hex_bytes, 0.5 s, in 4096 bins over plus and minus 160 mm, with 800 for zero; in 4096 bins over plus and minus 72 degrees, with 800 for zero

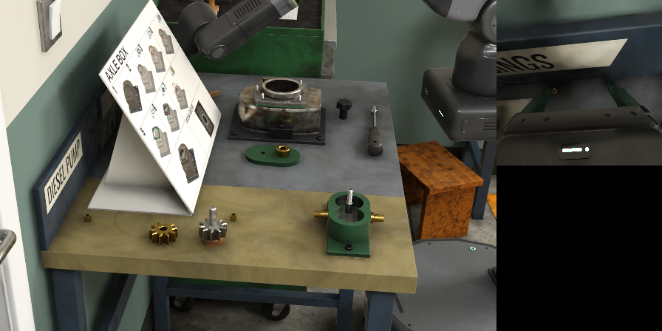R -237 741 1697, -63 77 6, 9 0 100, 110. Base. Camera 1608, 1 48 88, 100 -2 0

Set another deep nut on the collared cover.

8109B08138006F88015D7800800800
